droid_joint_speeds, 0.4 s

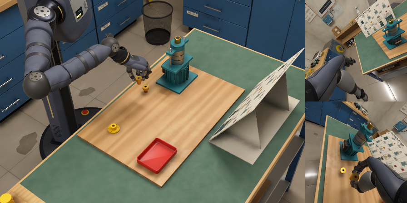R joints 73 68 -80 132 62 -58 35, 438 -185 130, 0 0 -100, 83 56 0, 19, tips 15 29 124, 23 63 125, 6 65 125, -10 43 56, -22 42 51. L joints 83 87 -46 130 93 -88 34, 392 327 331, 0 0 -100, -99 17 0, 96, tips 15 12 123, 21 -106 124, 4 -106 125, -13 -107 122, -28 -104 102. Torso joints 726. Base. Camera 908 -1399 1261, -23 68 -70, 96 29 -3

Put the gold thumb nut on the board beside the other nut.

[-0.43, -0.03, -0.16, -0.08, -0.67, 0.24, 0.33, 0.96, 0.000, 0.008, -0.005, 0.000, -0.004, -0.003, 0.000, -0.004, -0.002, 0.000, 0.000, 0.000, 0.000, 0.000, 0.000, 0.00, 0.00, 0.00, 0.01, 0.00, 0.00, 0.00, 0.00, 0.000, 0.000, 0.000, 0.000, 0.000, 0.000, 0.000, 0.000, 0.000, 0.000, 0.000, 0.000, 0.000, 0.000, 0.000, 0.000, 0.000, 0.000, 0.000]
